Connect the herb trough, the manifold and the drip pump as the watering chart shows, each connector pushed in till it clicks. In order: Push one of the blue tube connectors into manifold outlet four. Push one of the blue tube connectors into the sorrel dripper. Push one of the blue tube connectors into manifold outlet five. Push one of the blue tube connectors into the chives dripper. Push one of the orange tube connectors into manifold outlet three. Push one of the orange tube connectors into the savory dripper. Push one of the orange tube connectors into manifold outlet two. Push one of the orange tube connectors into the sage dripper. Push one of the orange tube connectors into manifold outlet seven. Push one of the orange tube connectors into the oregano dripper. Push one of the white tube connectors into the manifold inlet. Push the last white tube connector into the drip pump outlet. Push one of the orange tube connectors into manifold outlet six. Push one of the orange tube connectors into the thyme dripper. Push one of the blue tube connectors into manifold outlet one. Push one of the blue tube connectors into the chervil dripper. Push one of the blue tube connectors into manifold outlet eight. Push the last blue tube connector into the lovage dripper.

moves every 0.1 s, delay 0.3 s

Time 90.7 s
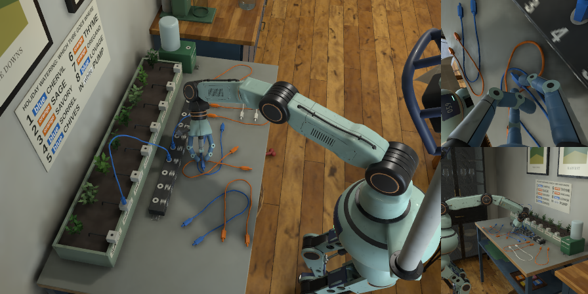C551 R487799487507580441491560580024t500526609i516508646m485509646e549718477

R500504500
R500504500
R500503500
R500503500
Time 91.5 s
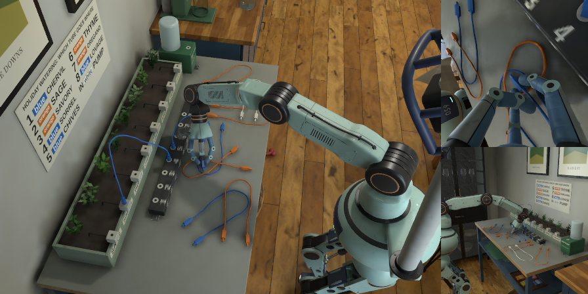C551 R487801486507580441491560580024t500526609i516508646m485509646e549718477

R500503500
R500503500
R500500500
hold
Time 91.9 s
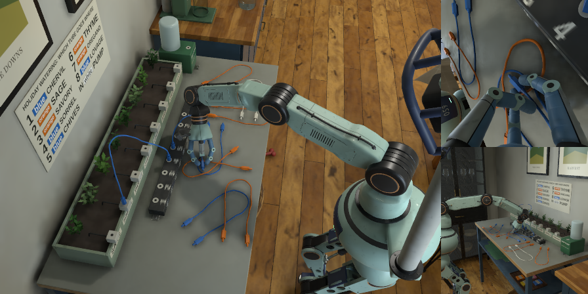C551 R487803486507580441491560580024t500526609i515508646m485509646e549719477

hold
hold
hold
hold
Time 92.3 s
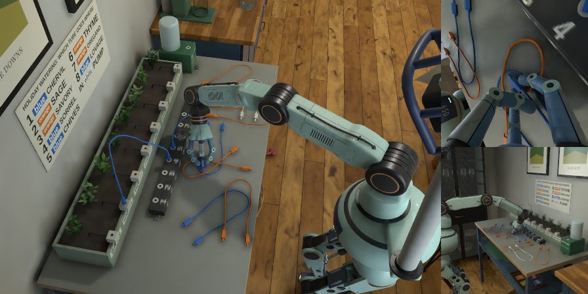C551 R487803486506580441491560580024t500526609i515508646m485508646e549719477

Rt500501497i496499501m503498500
Ri486493492m514492492
Ri486493492
Ri486494492m514494492
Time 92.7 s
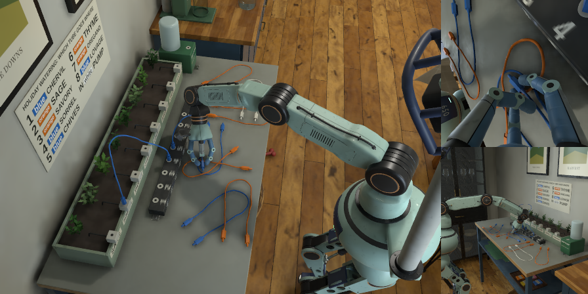C551 R487803486506580441491560580024t500526609i515508646m485508646e549719477

Ri484498492m516497492
Ri482500492m517499492
hold
Rt500500498
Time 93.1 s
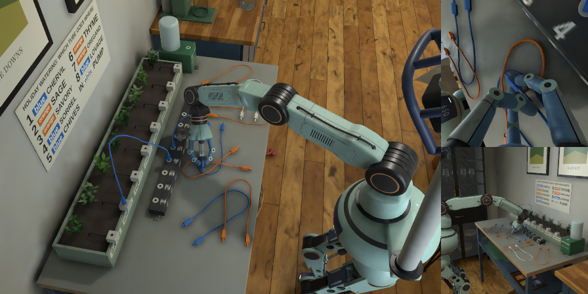C551 R487803486507580441491560580019t500527606i512503644m487503644e549719477

Rt500500496i483499491
hold
hold
hold
R500489500t500500501
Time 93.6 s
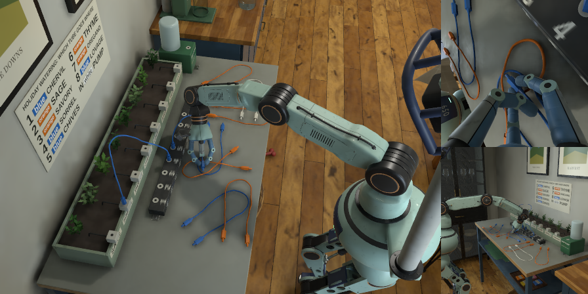C551 R487803486507580441491560580019t500527604i512504644m487504644e549719477

R499476502501499501500
R495466513507495506500t500500502
R491462527514490510500t500500502
R487466539520486514500
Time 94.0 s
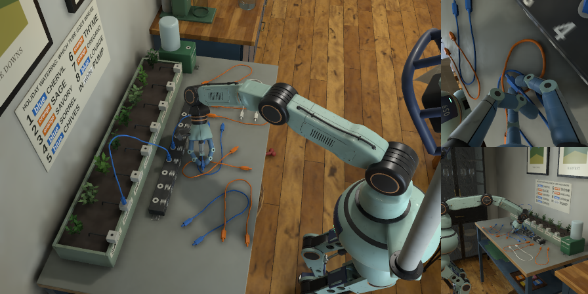C551 R487801486507580441491560580019t500527602i512504644m487504645e549718477

R485475545523484517500t500500498
R484479547524483519500
R484480548525483519500
R484481548525483518500
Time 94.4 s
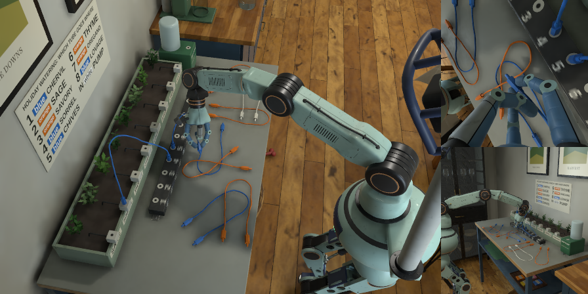C551 R483787497501590457473541587019t500527605i512504644m487504644e551707476

R484481549525483519500
R485483548525483519500
R485483548525483519500
R485483547524484519500
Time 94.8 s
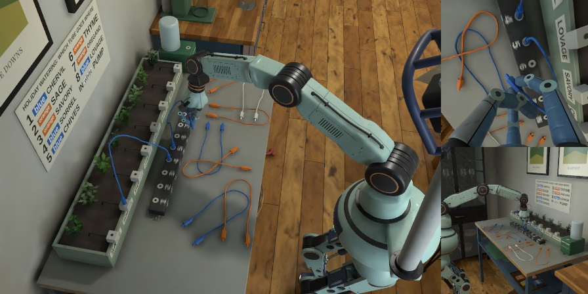C551 R476778518482598490445499583019t500527602i512504644m487504644e555696475

R486484544522485518500
R488488538519487515500
R490490534517489513500
R491492531516490512500
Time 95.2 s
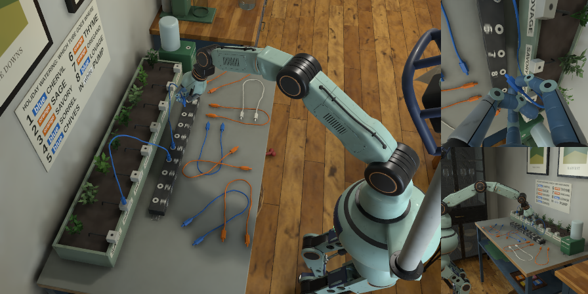C551 R468770539455588515433455559019t500527602i512504644m487504644e560690477

R491494530514491511500
R487500529513491511500
R485505528512492510500
R486512518507495506500
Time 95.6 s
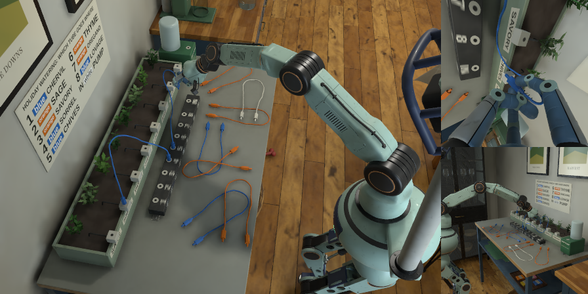C551 R463764555435572526436431532019t500527602i512503644m487504644e563692481

R488514509
R493510503501500501500
hold
hold
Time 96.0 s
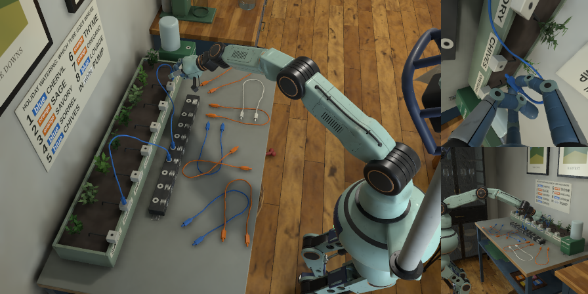C551 R457765566424559528442420513019t500527602i512503644m487504645e562703488

hold
R499501500
R499502500
R499504501499500501500
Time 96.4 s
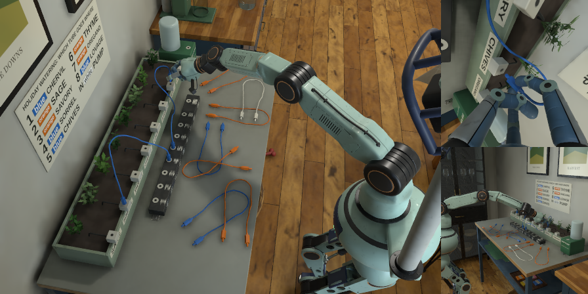C551 R455768566424558528443419513019t500527602i512503644m487504645e561707489

R499504501
R499504501499500500500
R499504501
R500505500
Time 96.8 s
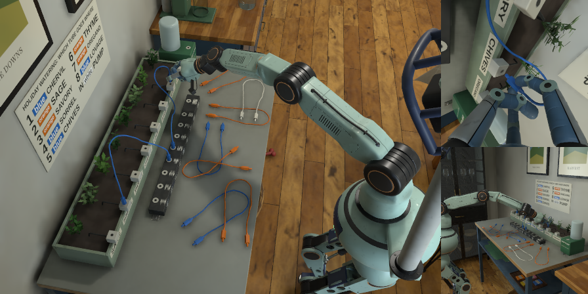C551 R455769567423558528443419513019t500527602i512503644m487504645e561708489

R500505500
R500505500
R500505500
R501504500
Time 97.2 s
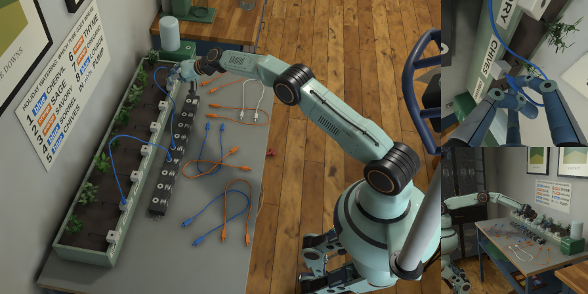C551 R455771567424558528443419514019t500527602i512503644m487504645e560710489

R501504500
R501505500
R500506500
R500507500
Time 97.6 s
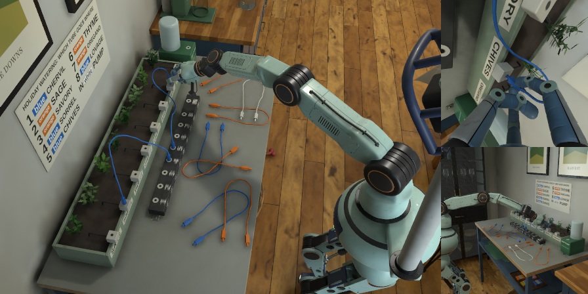C551 R455772567424558528443419514017t500527602i510504643m489504644e560711489

R500507500
R500501500500500500500
hold
R500501500
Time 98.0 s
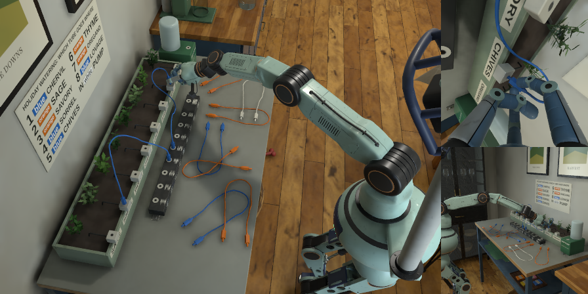C551 R455773567423558528444419513019t500527602i510507644m489506645e560712490

hold
hold
hold
hold
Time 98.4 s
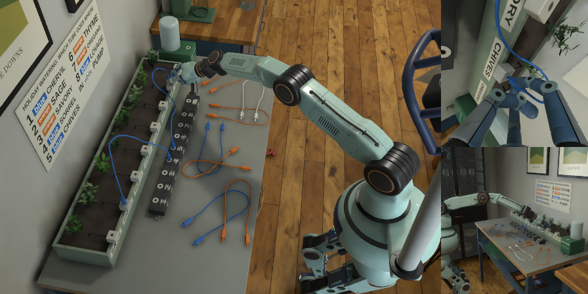C551 R455773567423558528444418513018t500527602i511506644m489506644e560711490

R501502500498500501500
R501502500496500503500
R501502501496500504500
R501502501496500505500
R502503501497500504500
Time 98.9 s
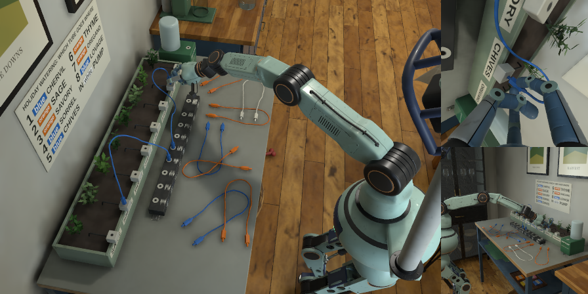C551 R455773567422557527445418515018t500527602i511506644m489506644e561711490

R502503500
R501505499
R501506498
R501507498
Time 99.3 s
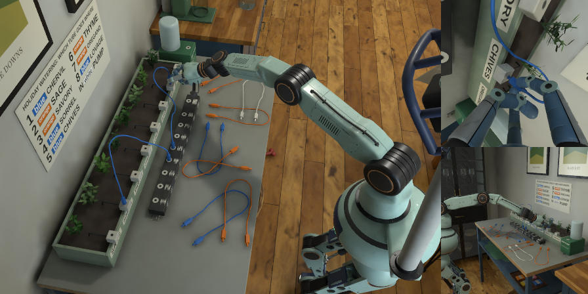C551 R456773567419553524450416519018t500527603i511506644m489506644e562712491

R500506499
R499507500
R498508502499500499500
R498509502
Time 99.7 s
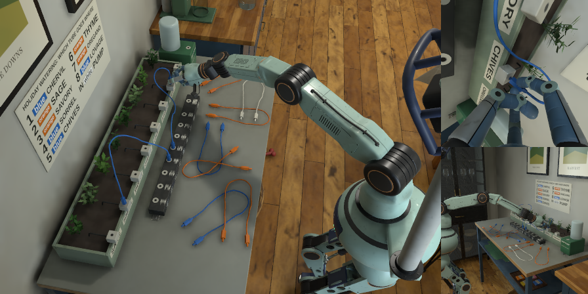C551 R456774567419553524450415519019t500527602i511507644m489507645e562711491

R499509500
R499501501500500500500
hold
hold
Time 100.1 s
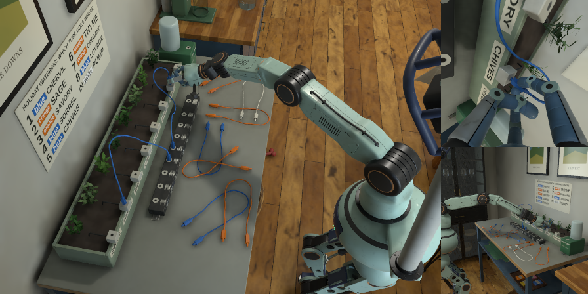C551 R456775567419553524450415519020t500527602i511509644m490509645e562713491

hold
R499502500
hold
R499502500500500499500t500499503i505503499m494503499
Ri506504499
Rt500499503m494504499
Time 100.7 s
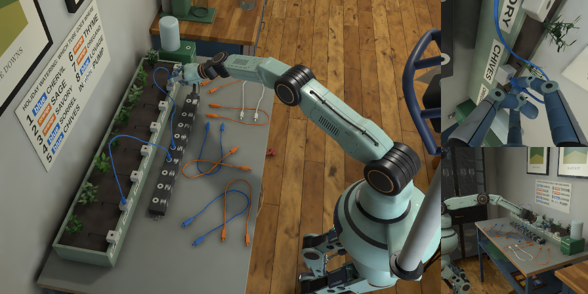C551 R456775567419553524450415519019t500527602i511507644m490507644e562713491

Rt500500503i506504499m493505500
Rt500500503i504502501m497502501
R500500500t500500503i501500503m499500503
Ri497498502m502498502
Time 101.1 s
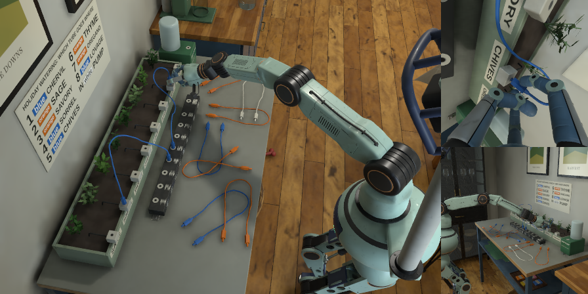C551 R455775567419554524450416519026t500526606i516510643m484510643e562713491

Ri497498502m502498502
Ri498499501
hold
hold
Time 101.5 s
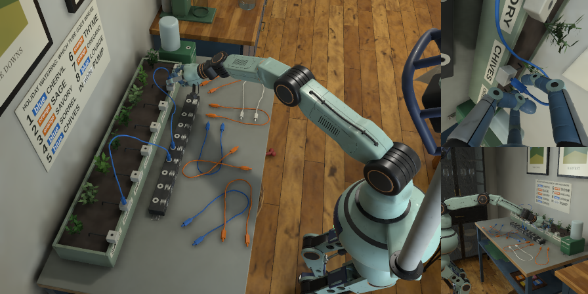C551 R455775567419554524450416519028t500526609i518511645m483511645e561714491

hold
R500499500
R498495500
R497490500
R496488500
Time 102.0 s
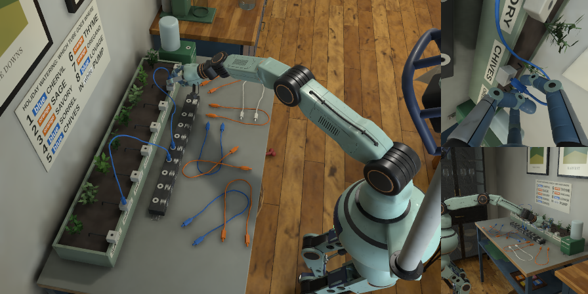C551 R455775567419554524450416519027t500526609i517510646m484510646e561714491

R497489500
R498493500
hold
hold
